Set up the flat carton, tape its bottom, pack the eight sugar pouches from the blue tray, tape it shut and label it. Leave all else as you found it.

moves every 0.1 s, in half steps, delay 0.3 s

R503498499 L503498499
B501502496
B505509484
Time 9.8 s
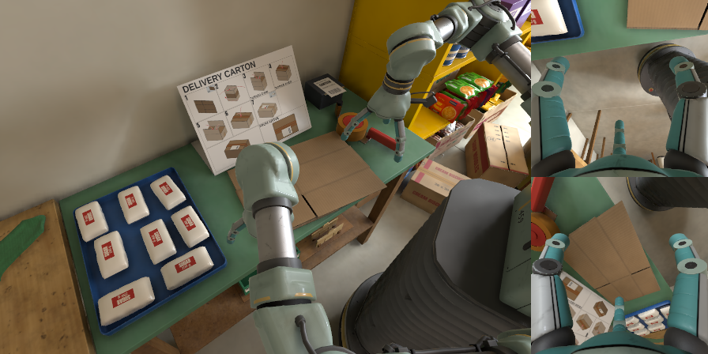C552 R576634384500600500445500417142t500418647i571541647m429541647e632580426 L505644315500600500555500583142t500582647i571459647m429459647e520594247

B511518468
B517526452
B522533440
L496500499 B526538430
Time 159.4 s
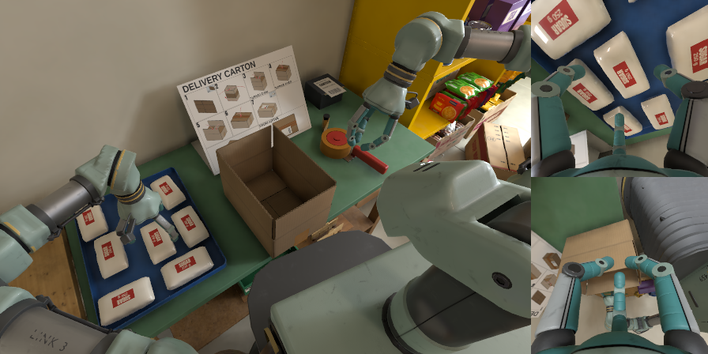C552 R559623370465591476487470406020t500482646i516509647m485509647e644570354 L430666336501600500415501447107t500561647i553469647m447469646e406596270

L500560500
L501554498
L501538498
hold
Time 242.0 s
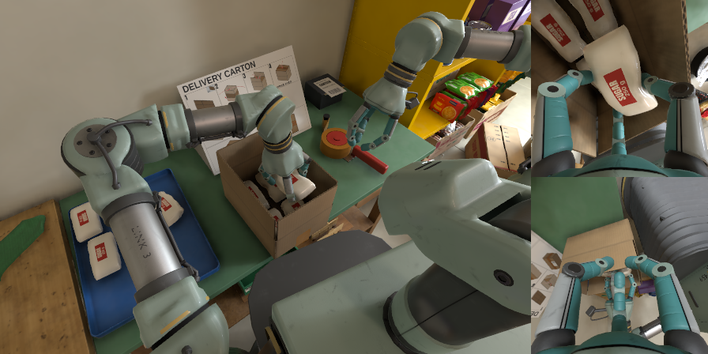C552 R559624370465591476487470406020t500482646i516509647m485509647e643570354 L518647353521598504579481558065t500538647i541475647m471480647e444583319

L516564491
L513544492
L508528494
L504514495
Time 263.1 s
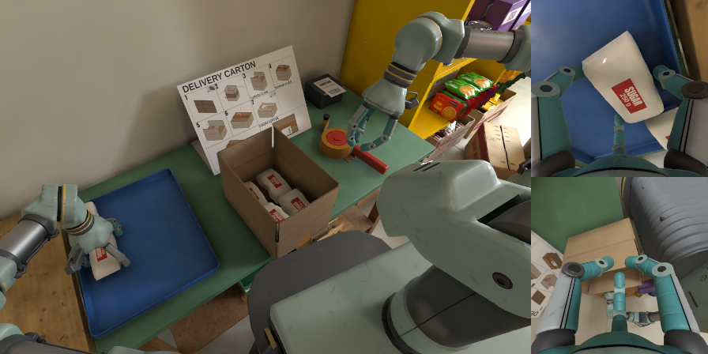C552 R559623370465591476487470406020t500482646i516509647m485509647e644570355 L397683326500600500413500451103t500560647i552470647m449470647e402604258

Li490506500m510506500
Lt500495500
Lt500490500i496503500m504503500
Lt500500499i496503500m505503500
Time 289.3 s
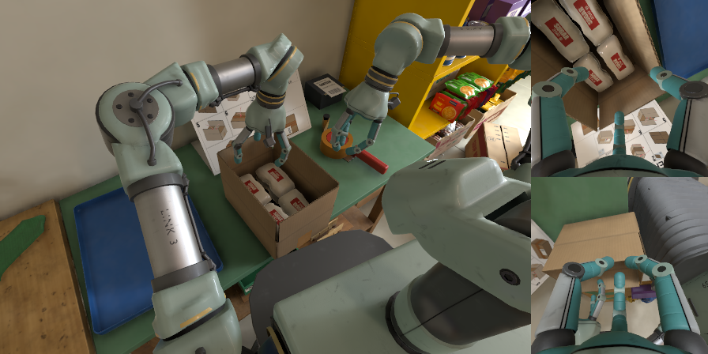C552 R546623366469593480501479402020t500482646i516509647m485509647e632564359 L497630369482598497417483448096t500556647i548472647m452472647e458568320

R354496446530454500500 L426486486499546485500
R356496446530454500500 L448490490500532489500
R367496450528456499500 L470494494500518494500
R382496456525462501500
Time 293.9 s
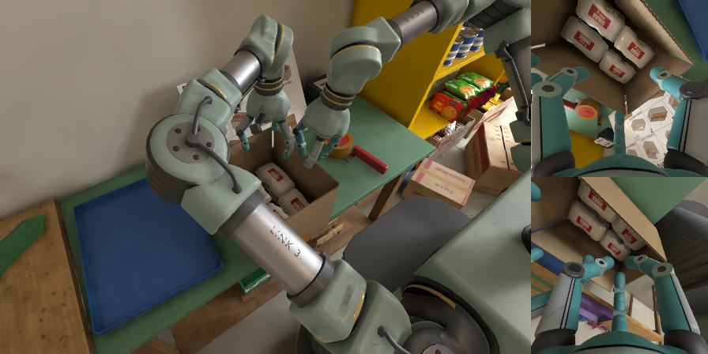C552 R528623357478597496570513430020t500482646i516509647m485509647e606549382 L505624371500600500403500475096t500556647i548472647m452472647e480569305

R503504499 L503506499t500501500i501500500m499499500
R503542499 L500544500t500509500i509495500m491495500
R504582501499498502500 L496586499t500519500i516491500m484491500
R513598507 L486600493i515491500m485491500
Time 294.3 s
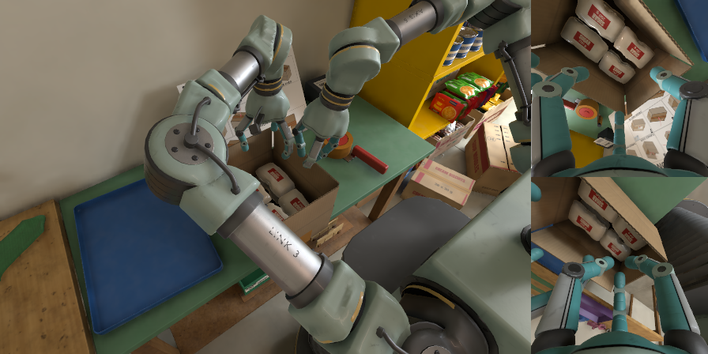C552 R528623357478597496570513430020t500482646i516509647m485509647e605549382 L505624371500600500403500475096t500556647i548472647m452472647e480569305

R521588514 L474586484t500508499i509495499
R535554521 L463552472t500503499
R546532527 L458526464
R552528533i509503504 L454512462
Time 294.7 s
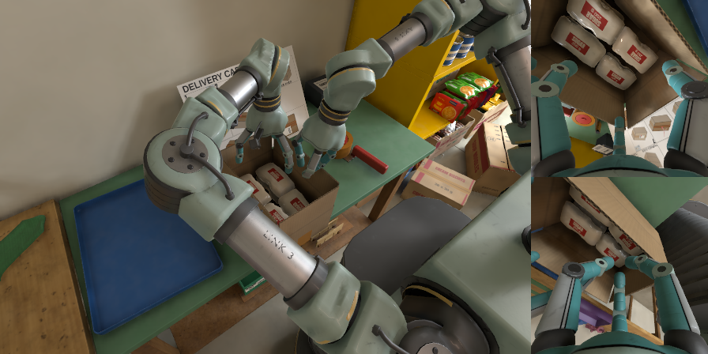C552 R528634357477597496571513431020t500482646i516509647m485509647e603553385 L503636371500600500403500475132t500574647i564463647m436463647e478575305

R552526538500500500500i515506506 L455506467t500501500
R542524532i519508508
R525522520i521509509 L486502491t500505499
R498514499i521509508 L514498509t500507499
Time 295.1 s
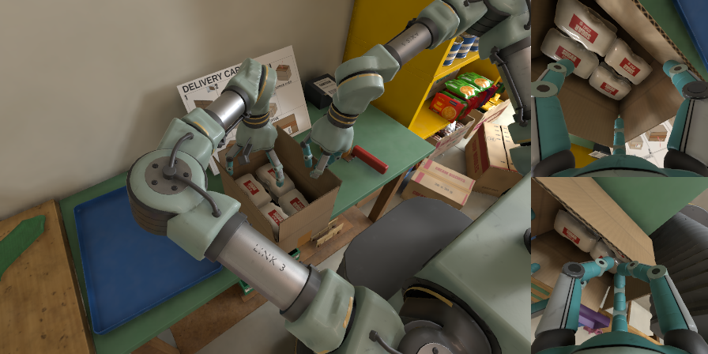C552 R534637361477597496571514431010t500482646i503503640m485509647e608555388 L497641365500600501403500476134t500573647i566462646m434462647e473579301

R475504480i515508506 L534488523t500509498
R462486469 L537456526t500509498
R458466464i503505501 L524424521t500509498
R469438461499502502500i500502500 L479416516500494500500t500506498
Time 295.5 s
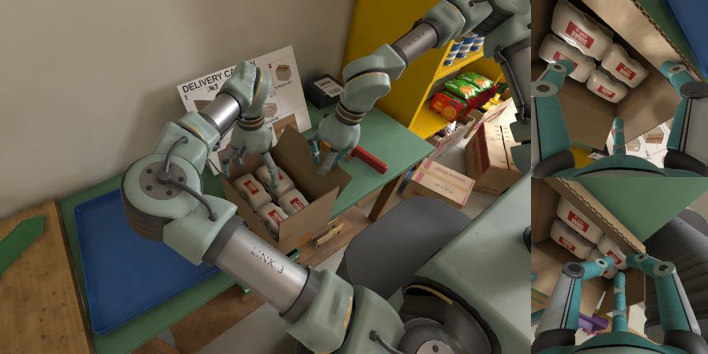C552 R538639364478597496571514431023t500482646i521509648m485509647e612556391 L496641365499600500403499476133t500572648i566462646m434462647e471579298

R485420452503504499500i498501499 L438430514500490500500
R498434423508510496500i496499499e472442435 L404458513500488500500t500499500
R503462391512516491500i493496498 L391478514500488500500t500496501
R502488365515520488500i493496498 L405490511500490500500t500496501
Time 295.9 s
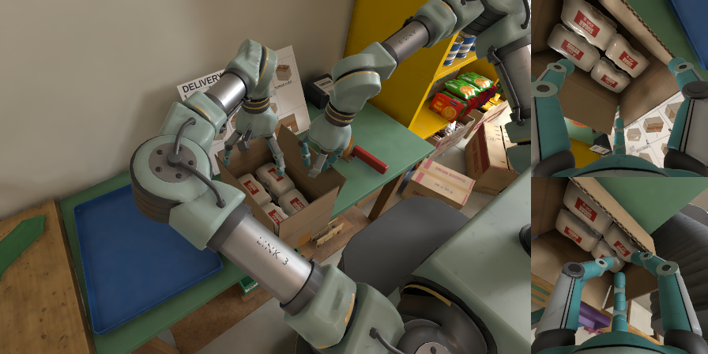C552 R532634359478597496571513431027t500482646i525514650m485509647e607555387 L497631368500600500403500474139t500581645i566462646m434462647e475574301

R503500355517522487500i495497498 L430494507502492501500t500497501
R502504363515520486500 L461496503
R504504381515518488500
R506502411509512493500
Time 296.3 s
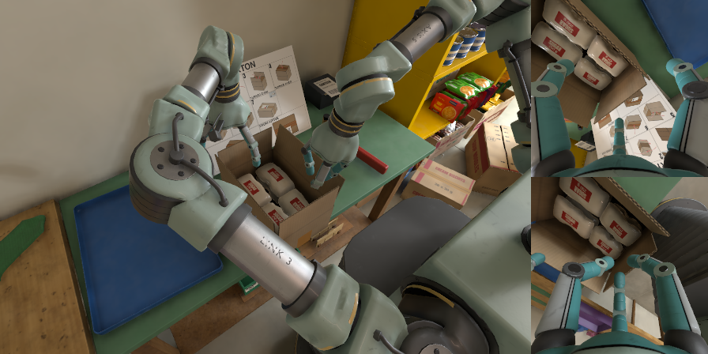C552 R532628344482598504566515426021t500482646i518510648m485509647e601545376 L482628371501600500405500468137t500577646i566462646m434462647e475573300

R505500438506508496500
R506500466
R504500482501502498500
hold
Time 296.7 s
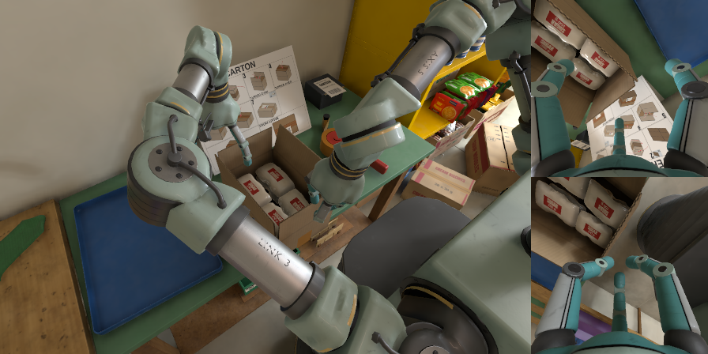C552 R532628326489598513560517422020t500482646i516510647m485509647e590539358 L478628371500600500406500467136t500576647i566462646m434462647e475573300

hold
hold
R500520500 L503518497
R498542499 L503540497
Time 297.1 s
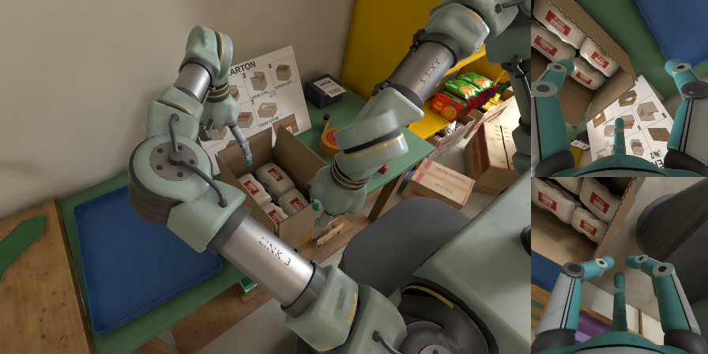C552 R533629323490599514559517421020t500482646i516510647m485509647e588539354 L478628371500600500406500467136t500576647i566462646m434462647e475573301

R496562499500502500500 L504560495
R494566500 L504566495
R491550507 L508550490
R488532517 L512534483500502500500
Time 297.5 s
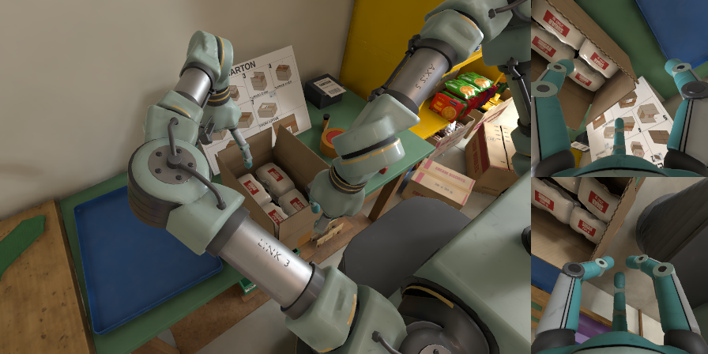C552 R532632323490599514559517421020t500482646i516510647m485509647e586540354 L478631371500600500406500467136t500576647i566462646m434462647e475574300

R480518533505500504500 L523516472
R471514545508500507500 L531510460
R463516555512500508500 L536508453
R460522558513500511500 L535508451
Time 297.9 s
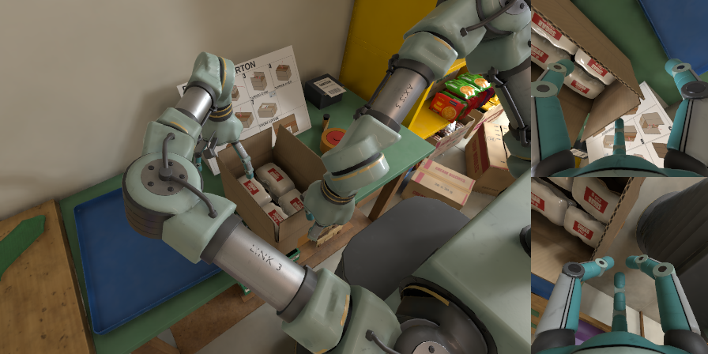C552 R530640324490599514558517420020t500482646i516510647m485509647e582544354 L479639369500600500406500467136t500576647i566462646m434462647e472579299

R462530554515500512500 L529508461m502500500
R465540549515500512500t500498501 L523508472
R472546543515500512500t500495503 L517506483m507500502
R476550536516500510500t500494503 L514506486m509500502
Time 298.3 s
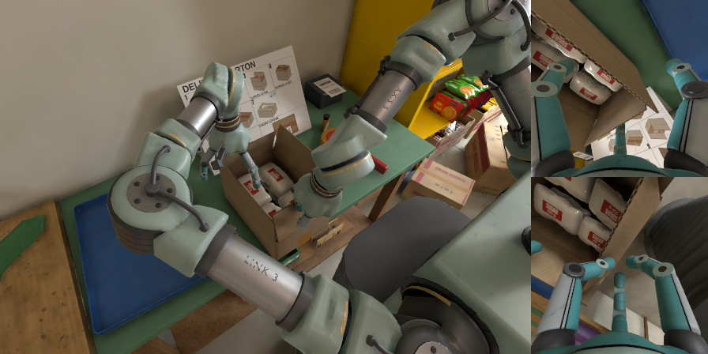C552 R525643332486597519557524421019t500485645i516510647m485509647e580546355 L483641363500600501406500467139t500576647i566462646m430462645e469580294

R484550526514500509500t500493503e466532494 L514506486m510500503
R490544517514500509500t500493503e469532497 L514510484m511499503
R494536511512500508500t500492503e473530503 L519520477m512499503
R498526506510500508500t500496502e479526505 L523530472m512499503
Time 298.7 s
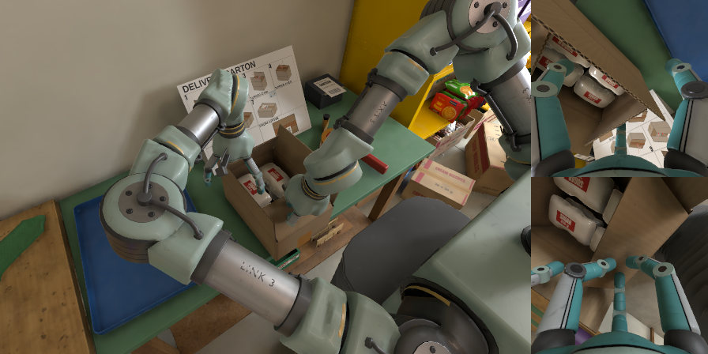C552 R520650339480594527555533424018t500486645i516510647m485509647e576548354 L485642360500600501406500467139t500576647i566462646m429463645e468581292

R501518503506500506500t500502499i500499500m499500500e484524509 L526540469m511499503
Re491520514 L524546468m510499502
R502506501t500503499 L522550474m509499502
Ri500500501 L518550479
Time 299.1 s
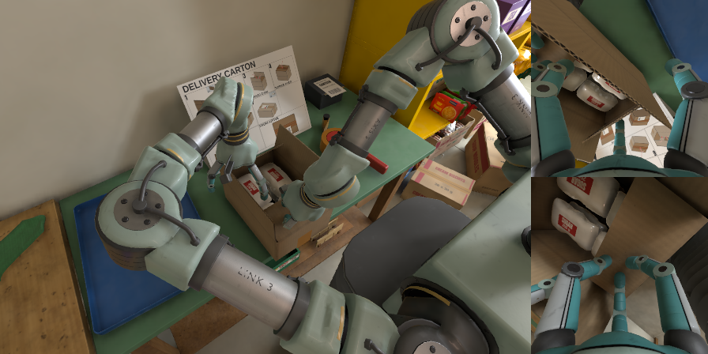C552 R518655341477592533554540426022t500478648i515509646m485509646e572552353 L488645357500600501406500467137t500576647i566462646m433462646e466582290

R504496501502496501500m498501501 L514550484
R508486501503490499500 L511546487
R516462502503478497500i501501502m497501502 L507534492m506500501
R525440501502464494500i502502502 L506520496
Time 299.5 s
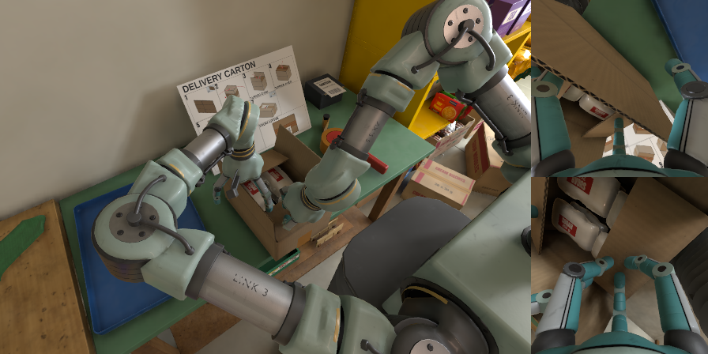C552 R518656341475591533553541426019t500482647i515508646m486508646e572554354 L490652353500600501406501467135t500576647i566462646m436462647e464586288

R532422501503454492500i501501500m500501500 Lm504501501
R534414499501450492500m501500499
R535412498503448491500 Lm503501501
R532414499501448490500 Lm503501501
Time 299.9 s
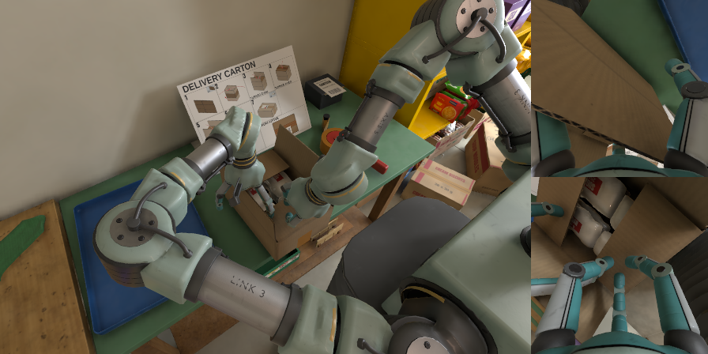C552 R520651341473591531563541434021t500482647i516509648m483509647e575551355 L491657352501600501406501467135t500576647i565462646m437461647e463589288

R530420498503452491500 Li501499500m502501501
R528428499501458492500
R523444500502468494500 Lm502501501
R517460500501476496500 Lm501501501
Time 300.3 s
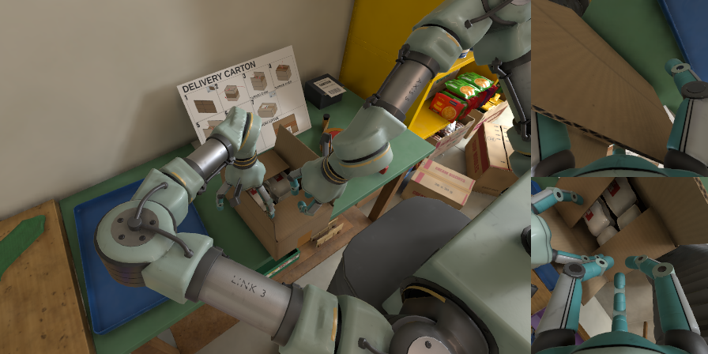C552 R525638341470592525580538454021t500482647i516509647m484509646e587543360 L491657352501600501405501467134t500576647i565463646m436462647e463590288

R511478500 Li502499501
Li502499500m501501500
hold
Lm500501500
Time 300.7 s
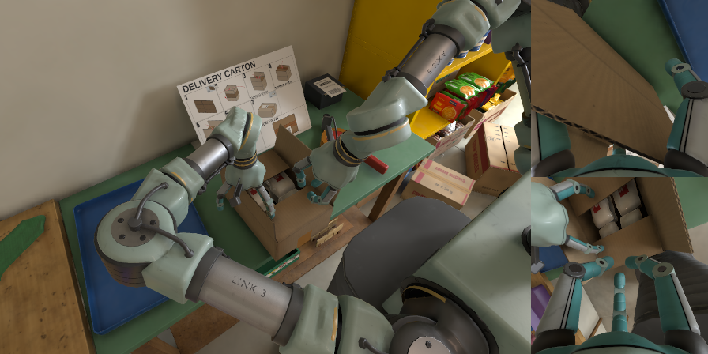C552 R528629341469593520588536470021t500482647i516509647m484509646e596540364 L491657352501600501405501468135t500576647i565462647m436462647e463590288

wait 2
Lm500501500
Lm499501500
R504498501 Li501500500
Li501500500
Li500500499m499500500
R502498501
R502498501 Lm499500500
Li500500501m499500500
hold
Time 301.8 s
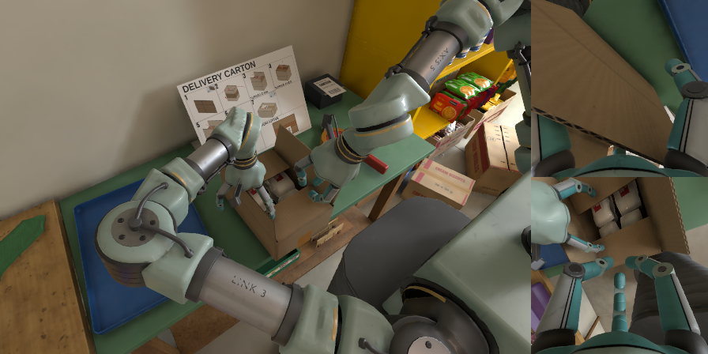C552 R528629341469593520589536471021t500482647i516509647m484509646e597539365 L491657352501600501405501468136t500576647i566462647m435462647e463590288

R504498506499496502500t500496500i503502500m497502500 Li500501501m499500500
R511496536497476509500t500488500i510506500m489506500
R519496571494454517500t500480500i517510500m483510501
R526496600489436524500t500476499i522512500m478512500 Lm499500500
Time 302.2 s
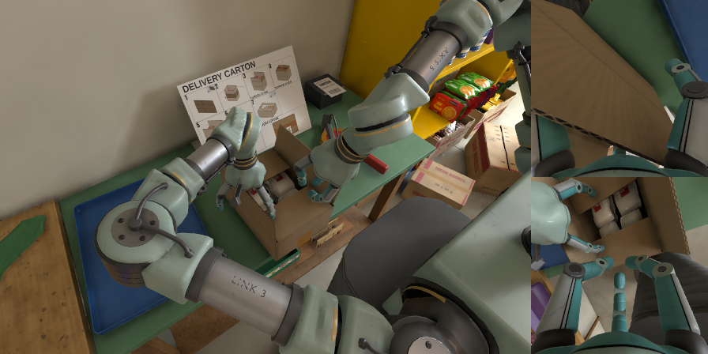C552 R528629341469593520589536471021t500482647i516509647m484509646e597539365 L491657352501600501405501468136t500576647i566461647m435462647e463590288

R531498615490428528500t500478500i521512500m480512500
R529498616490428528500t500486500
R526498611490430528500t500494500 Lm499500499
R524498606491432526500
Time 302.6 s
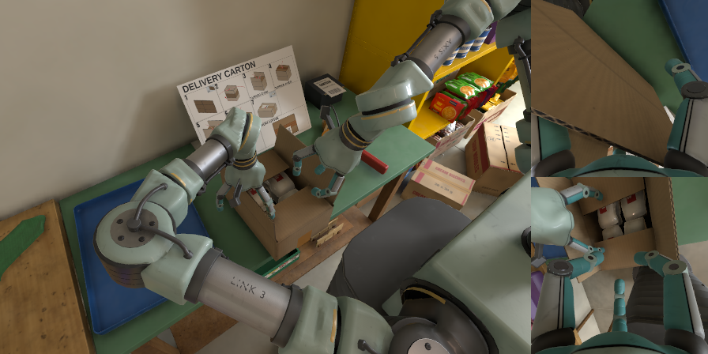C552 R529628348460591511590541486058t500462647i531518647m468518647e606543376 L491657352501600501405501468137t500576647i566461647m434462647e463590288

R522498604492432527500e600656593 Li499500500
R524502604492434527500e581664578 Lm499500500
R529514602493436525500e561656560 Li499500500
R537536594493446521500
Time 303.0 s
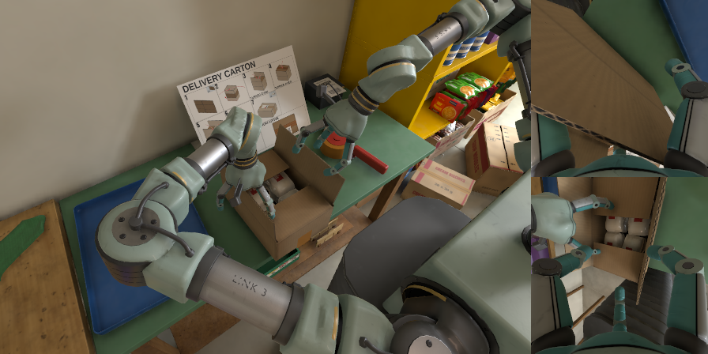C552 R533628367447583485581555520088t500448647i545526647m455526647e631566400 L492657352501600501405501468137t500576647i567462647m434462646e463590288

R543568575495464513500 Li498500500
R541594551
R534610529
R516600510
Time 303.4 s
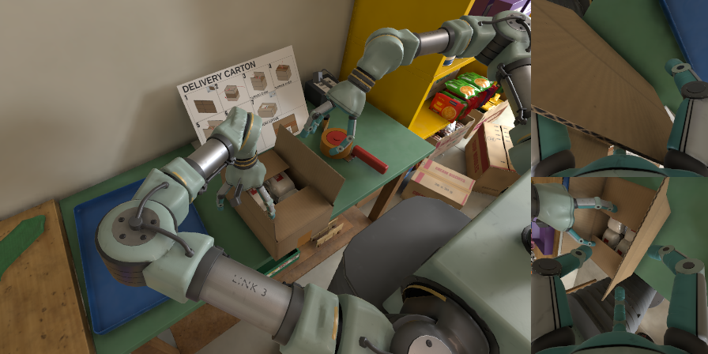C552 R537630381445576466566565539088t500448647i545526647m455526647e639584408 L492657352501600501405501468137t500576647i567462646m434462646e463590287

R496566494502498501500 Li498500501
R472532477 Lm500499500
R453510464
R438508453e434492502 Lm501499501
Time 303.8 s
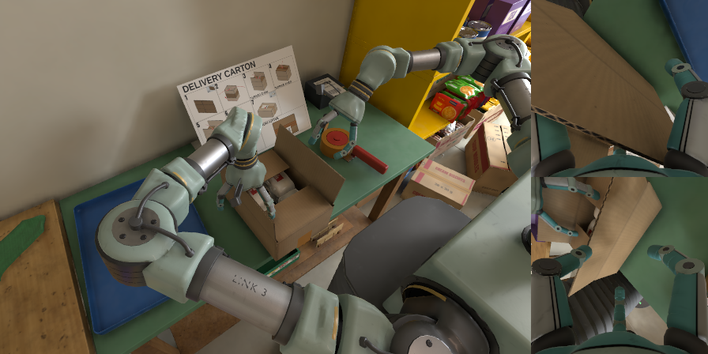C552 R542645388446574460560567543088t500448647i545526647m455526647e644597410 L492657352501600501405501468137t500576647i566462646m433462646e463590287

R430514447
R430524447t500498500 Li497500501
R441536456t500497500
R457546466
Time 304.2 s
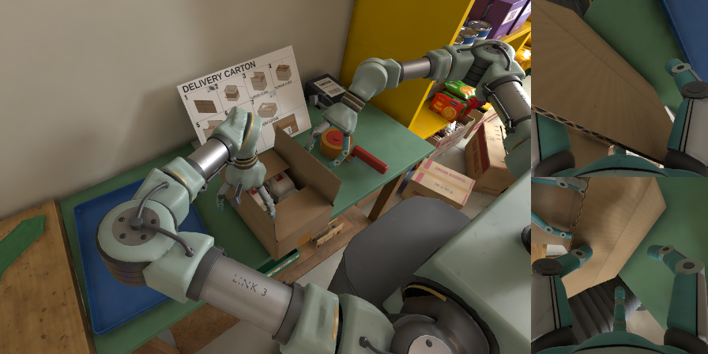C552 R537649384446574460560567544087t500450647i545526647m455526647e639598410 L492657352501600500405501468137t500576647i566462646m434462646e463590288

R472550477t500496500 Lm501499500
R484550486t500496500
R491548490 Li497499501m501499499
R496546494t500500501
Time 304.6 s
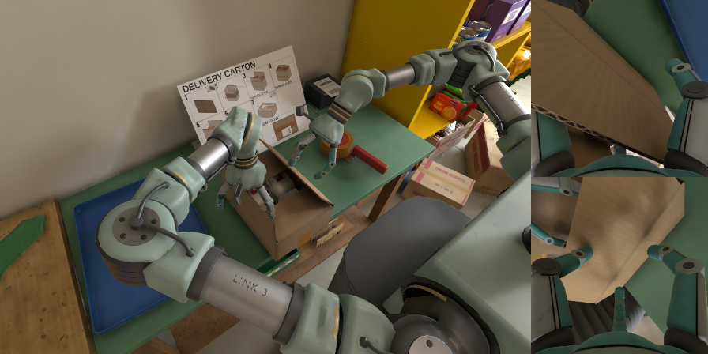C552 R527654377446574460559568544087t500449646i545526647m455526647e629599410 L492657352501600500405501468137t500576647i566462646m434462647e463590288

R499542496t500503501
R501534498t500505501
R503524499t500508500i495497499m505497499 Li497500501
Rt500515499i486492498m514491498 Lm502500501
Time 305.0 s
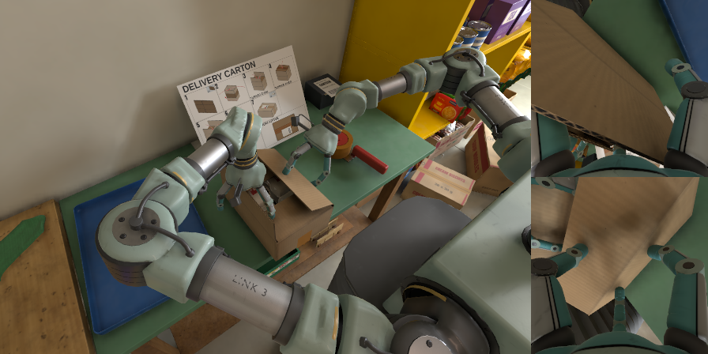C552 R525660375445573460559568544092t500442646i545526647m455526647e626603410 L492657352501600500405501468137t500576647i566462647m434462646e463590288

Rt500523498i478487496m522487496
Rt500521499i482488497m518488497
Rt500512500i495494500m505494500 Lm502500501
Rt500503500i506500501m494500501
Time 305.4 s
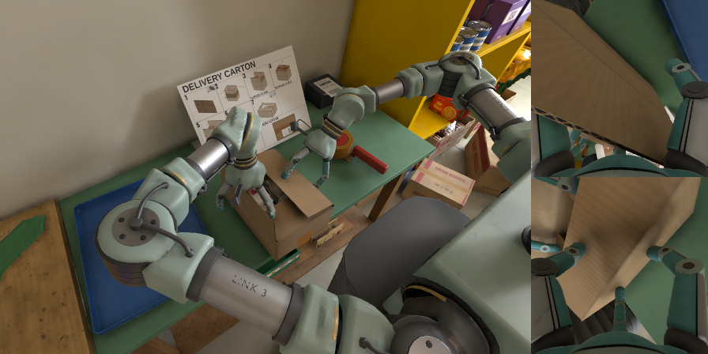C552 R525664375445574460559568544088t500441646i542525646m459525646e625605410 L492657352501600500405501468137t500576647i566462647m433461646e463590288

L501496498499498502500t500495500i495502500m506502500
Rt500502500i509502501m491502501 L503474497499494502500t500488500i490506500m511506500
R501506496t500500501i511503501m489503501 L506450494499490502500t500489500i490506500m511506500
Rt500499501i511504501m488504501 L510430491499486502500t500492500i490506500m511507500
